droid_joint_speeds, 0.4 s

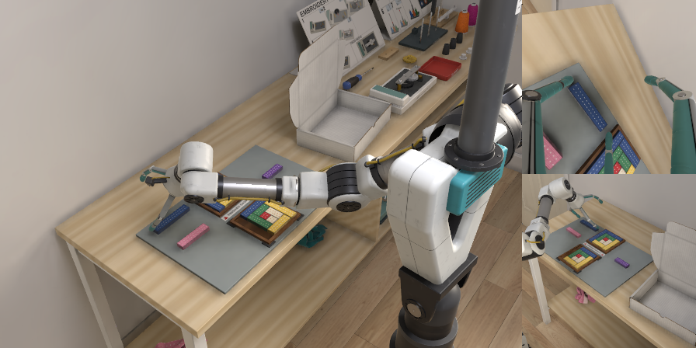R joints 45 -14 -49 61 -3 -72 105, 760 160 66, 61 7 -79, 50 -81 31, 154, tips 0 -83 199, 72 42 200, -72 42 199. Torso joints 352. Base. Camera -324 711 1094, 59 -50 -63, -68 -73 -6

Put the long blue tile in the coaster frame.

[0.00, 0.00, -0.01, -0.05, 0.00, 0.04, 0.01, 0.12, 0.000, 0.000, 0.000, 0.000, 0.000, 0.000, 0.000, 0.000, 0.000, 0.000, 0.000, 0.000, 0.000]
